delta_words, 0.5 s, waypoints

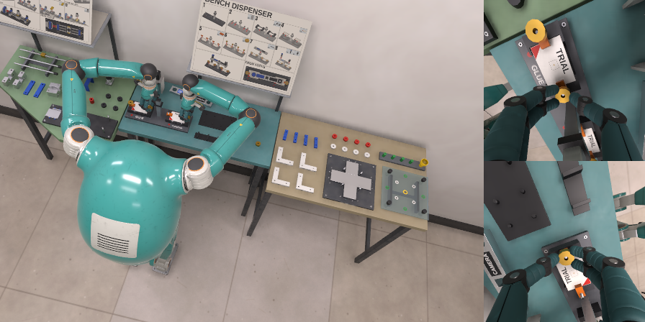R -42 1602 1104, -2 100 -5, -49 -6 -87, 16, tips 0 -16 145, 12 16 146, -12 17 146. L -222 1598 1141, -3 100 -4, 58 5 81, 14, tips 0 16 144, 12 -16 146, -12 -15 146. Base. Camera 2462, 12 87 48, 99 -13 0

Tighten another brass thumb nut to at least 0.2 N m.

R up 1 near 2 cw 46 close 13t500501499i500499500m500499500 L down 1 cw 6 open 5t500503500i500497500m500497500 B500500500
